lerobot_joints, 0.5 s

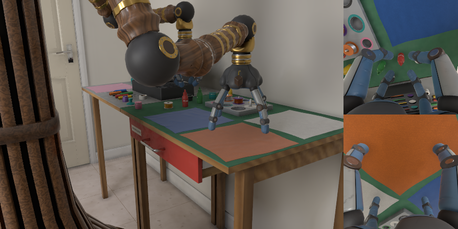R joints -93 -29 76 112 29 -103 -64, 512 -286 858, 0 0 -100, 0 100 0, 195, tips 0 -110 179, 109 0 179, 0 109 179, -109 0 179. L joints 44 56 -103 112 54 -92 102, 541 86 935, 0 0 -100, -86 -51 0, 60, tips 0 40 179, 40 1 179, 0 -39 179, -39 0 179. Torso joints 503. Base. Camera -126 -1003 1134, 46 85 -26, 87 -48 -3
{"right_j1.pos": -93.1, "right_j2.pos": -29.4, "right_j3.pos": 76.0, "right_j4.pos": 112.4, "right_j5.pos": 29.3, "right_j6.pos": -102.7, "right_j7.pos": -63.9, "right_grip.pos": 100, "right_thumb_x.pos": 0.0, "right_thumb_y.pos": -109.6, "right_thumb_z.pos": 178.9, "right_index_x.pos": 109.4, "right_index_y.pos": 0.0, "right_index_z.pos": 179.0, "right_middle_x.pos": 0.0, "right_middle_y.pos": 109.4, "right_middle_z.pos": 179.0, "right_ring_x.pos": -109.4, "right_ring_y.pos": 0.0, "right_ring_z.pos": 179.0, "left_j1.pos": 44.3, "left_j2.pos": 56.1, "left_j3.pos": -102.5, "left_j4.pos": 112.5, "left_j5.pos": 53.9, "left_j6.pos": -92.3, "left_j7.pos": 101.5, "left_grip.pos": 31, "left_thumb_x.pos": 0.0, "left_thumb_y.pos": 39.9, "left_thumb_z.pos": 178.8, "left_index_x.pos": 39.6, "left_index_y.pos": 0.5, "left_index_z.pos": 179.1, "left_middle_x.pos": -0.2, "left_middle_y.pos": -39.3, "left_middle_z.pos": 178.5, "left_ring_x.pos": -39.5, "left_ring_y.pos": 0.4, "left_ring_z.pos": 179.0, "t1.pos": 503.2, "forward.pos": 0.0, "left.pos": 0.0, "turn_left.pos": 0.0}

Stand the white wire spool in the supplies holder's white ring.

{"right_j1.pos": -93.3, "right_j2.pos": -29.4, "right_j3.pos": 76.2, "right_j4.pos": 112.3, "right_j5.pos": 29.3, "right_j6.pos": -102.8, "right_j7.pos": -63.8, "right_grip.pos": 100, "right_thumb_x.pos": 0.0, "right_thumb_y.pos": -109.6, "right_thumb_z.pos": 178.9, "right_index_x.pos": 109.4, "right_index_y.pos": 0.0, "right_index_z.pos": 179.0, "right_middle_x.pos": 0.0, "right_middle_y.pos": 109.4, "right_middle_z.pos": 179.0, "right_ring_x.pos": -109.4, "right_ring_y.pos": 0.0, "right_ring_z.pos": 179.0, "left_j1.pos": 55.1, "left_j2.pos": 55.9, "left_j3.pos": -112.8, "left_j4.pos": 119.7, "left_j5.pos": 49.8, "left_j6.pos": -89.9, "left_j7.pos": 100.1, "left_grip.pos": 30, "left_thumb_x.pos": 0.0, "left_thumb_y.pos": 40.0, "left_thumb_z.pos": 178.7, "left_index_x.pos": 39.6, "left_index_y.pos": 0.5, "left_index_z.pos": 179.0, "left_middle_x.pos": -0.2, "left_middle_y.pos": -39.5, "left_middle_z.pos": 178.5, "left_ring_x.pos": -40.0, "left_ring_y.pos": 0.4, "left_ring_z.pos": 179.0, "t1.pos": 502.5, "forward.pos": 0.0, "left.pos": 0.0, "turn_left.pos": 0.0}
